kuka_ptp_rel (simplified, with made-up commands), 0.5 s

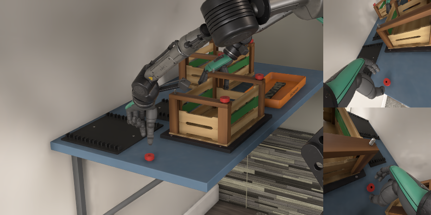R joints 70 46 -102 74 86 -23 -6, 554 -213 41, -1 0 -100, 82 57 -1, 47, tips 16 16 124, 24 78 125, 6 77 125, -10 40 66, -21 39 59. L joints 82 62 -116 83 125 -25 -53, 499 303 74, 0 0 -100, -69 72 0, 45, tips 15 -17 124, 24 -77 125, 6 -77 125, -10 -40 66, -21 -39 59. Torso joints 354. Base. Camera -285 1435 667, 51 -79 -35, -84 -54 -3

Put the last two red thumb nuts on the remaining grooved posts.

R: PTP_REL {A1 -0.06, A2 0.01, A3 0.09, A4 -0.12, A5 0.22, A6 -0.04, A7 -0.30}
R: GRIP(46.6)
L: PTP_REL {A1 -2.81, A2 -2.27, A3 -0.08, A4 -3.37, A5 5.18, A6 1.51, A7 -5.48}
L: GRIP(45.7)
